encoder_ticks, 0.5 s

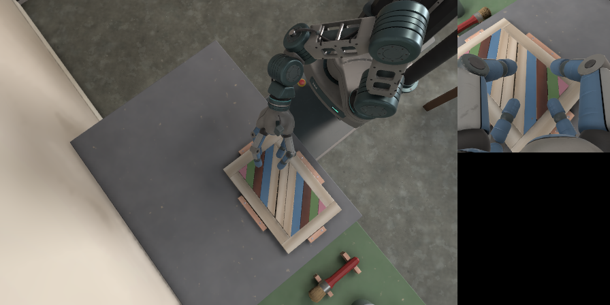R joints -58 115 11 128 -63 34 75, 490 91 979, 53 55 -65, 17 -82 -55, 69, tips 0 -44 157, 44 0 158, 0 44 158, -44 0 157. Torso joints 545. Base. Camera 682 138 1878, -11 -14 -98, -79 61 0
1383,3361,2169,3502,1328,2433,2898,69,0,-44,157,44,0,158,0,44,158,-44,0,157,545,0,0,2048

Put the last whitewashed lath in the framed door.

1479,3380,2250,3394,1259,2517,2879,85,0,-52,157,53,0,158,0,52,158,-52,0,157,545,0,0,2048
